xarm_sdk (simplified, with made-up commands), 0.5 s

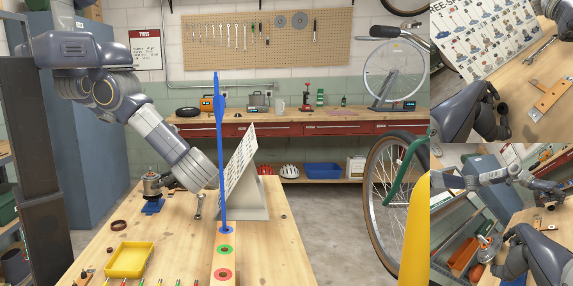R 263 -20 957, -80 52 -29, 54 84 0, 34, tips 15 14 124, 15 80 125, 6 45 63, -10 42 56, -22 42 51. L 499 112 876, -21 -13 -97, -53 85 0, 22, tips 17 -21 107, 17 -73 108, 7 -43 74, -10 -40 66, -21 -39 59. Base. Camera -221 -1005 1393, 60 76 -26, 78 -63 -3
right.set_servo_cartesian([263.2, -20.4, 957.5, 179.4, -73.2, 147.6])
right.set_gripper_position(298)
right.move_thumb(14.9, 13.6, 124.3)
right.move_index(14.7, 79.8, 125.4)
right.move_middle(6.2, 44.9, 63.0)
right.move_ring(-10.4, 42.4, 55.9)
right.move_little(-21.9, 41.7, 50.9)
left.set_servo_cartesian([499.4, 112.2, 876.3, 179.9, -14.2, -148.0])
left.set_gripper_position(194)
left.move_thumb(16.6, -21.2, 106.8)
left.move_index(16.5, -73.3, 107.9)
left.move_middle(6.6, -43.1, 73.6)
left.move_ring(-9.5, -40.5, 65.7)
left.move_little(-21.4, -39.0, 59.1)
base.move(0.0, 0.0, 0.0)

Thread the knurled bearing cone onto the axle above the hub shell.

right.set_servo_cartesian([262.4, -19.7, 957.2, 179.5, -73.2, 147.6])
right.set_gripper_position(165)
right.move_thumb(17.0, 42.7, 117.5)
right.move_index(18.1, 50.2, 118.5)
right.move_middle(6.3, 45.0, 63.0)
right.move_ring(-10.8, 42.7, 55.5)
right.move_little(-21.6, 41.7, 50.8)
left.set_servo_cartesian([499.5, 110.5, 860.8, 180.0, -14.1, -148.0])
left.set_gripper_position(191)
left.move_thumb(17.1, -21.7, 107.3)
left.move_index(16.5, -73.4, 107.9)
left.move_middle(6.6, -43.1, 73.7)
left.move_ring(-9.6, -40.5, 65.8)
left.move_little(-20.9, -38.8, 58.3)
